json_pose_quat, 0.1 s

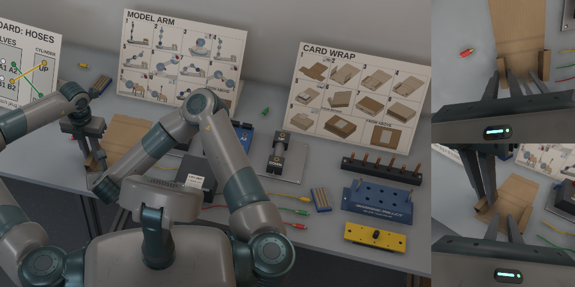R 590 142 19, 76 4 -65, 5 -100 0, 22. L 639 200 31, -2 -7 -100, -34 -94 8, 23. Base. Camera -540 -14 1488, 63 -9 -77, -10 -99 4
{"right": {"position": [0.590, 0.142, 0.019], "rotation": [0.012, -0.909, -0.022, -0.416], "gripper": 0.022}, "left": {"position": [0.639, 0.200, 0.031], "rotation": [0.039, 0.984, -0.173, -0.005], "gripper": 0.023}, "base": [0.000, 0.000, 0.000]}

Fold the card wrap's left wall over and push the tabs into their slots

{"right": {"position": [0.589, 0.140, 0.004], "rotation": [0.010, -0.917, -0.023, -0.399]}, "left": {"position": [0.638, 0.195, 0.026], "rotation": [0.014, 0.985, -0.173, 0.000], "gripper": 0.018}}
